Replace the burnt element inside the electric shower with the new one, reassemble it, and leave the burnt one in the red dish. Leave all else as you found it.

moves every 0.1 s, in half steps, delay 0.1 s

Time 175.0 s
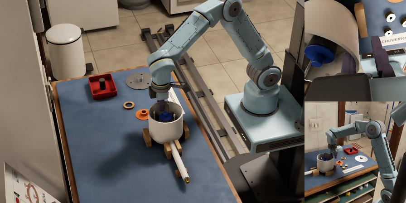C539 R502800610500600500476500597026e561722660

hold
R500496500
R502480497
R502458494
R500432497
R491420509500500500512
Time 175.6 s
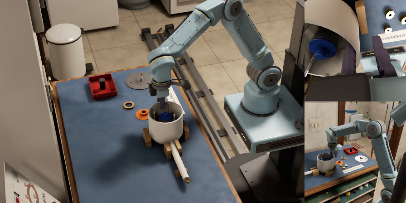C539 R502794609500600500476500597026e564720660

R468444544
R443480575
R441534575e466512530
R456574554
R476598530
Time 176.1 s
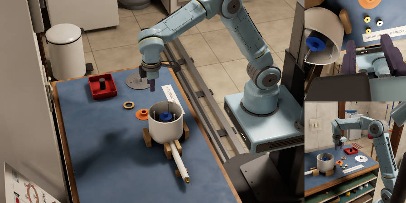C539 R491789623500600499476501597038e559722666

R493602510
R500584500
R500560500
R500530500
hold
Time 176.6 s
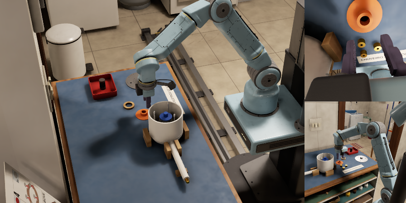C539 R490811626500600499476501597038e553726666

hold
hold
R488518496
R476534495
R481542496
